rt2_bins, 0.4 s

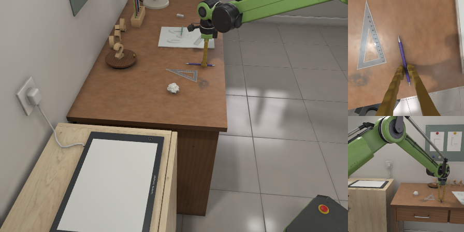R 963 62 17, 0 0 -100, 68 -73 0, 7. Camera 192 881 755, 55 -46 -70, -64 -77 0

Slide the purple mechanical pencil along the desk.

0 102 102 127 128 128 128 233
